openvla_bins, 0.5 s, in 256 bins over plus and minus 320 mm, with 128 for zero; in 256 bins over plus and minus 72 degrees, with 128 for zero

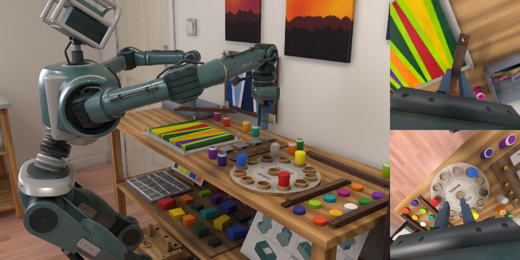R 204 -18 1268, 2 96 29, -13 -29 95, 26. L -7 -110 1857, 2 96 29, 9 -29 95, 19. Base. Camera 541, -3 -96 -29

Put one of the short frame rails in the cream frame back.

128 128 128 128 128 128 59 119 128 129 128 108 122 0 128 128 128
